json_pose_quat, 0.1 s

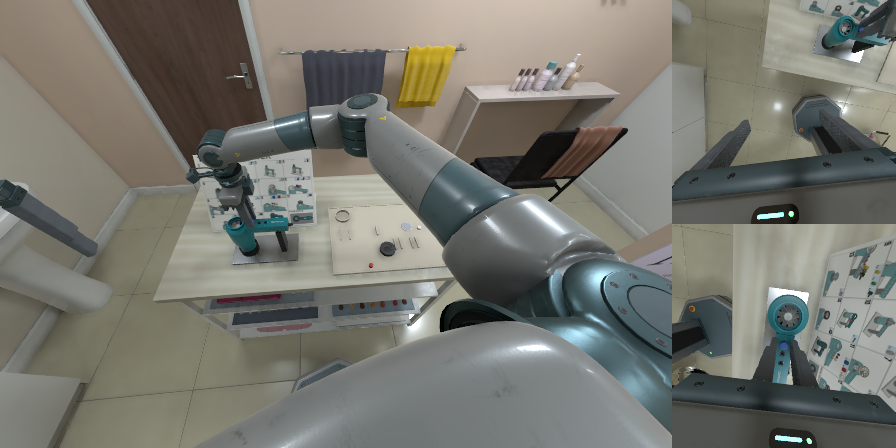R 650 38 1022, 0 0 -100, 94 -33 0, 23. L 463 330 1275, 0 0 -100, 0 -100 0, 128. Base. Head -24 52. Camera 125 -28 1583, 56 -25 -79, -40 -91 0
{"right": {"position": [0.650, 0.038, 1.022], "rotation": [0.001, -0.816, -0.577, -0.001], "gripper": 0.023}, "left": {"position": [0.463, 0.330, 1.275], "rotation": [0.001, 1.000, 0.000, -0.001], "gripper": 0.128}, "base": [0.000, 0.000, 0.000], "head": [-0.416, 0.905]}

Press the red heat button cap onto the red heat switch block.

{"right": {"position": [0.649, 0.035, 1.040]}, "left": {"rotation": [0.000, 1.000, 0.000, -0.001]}}
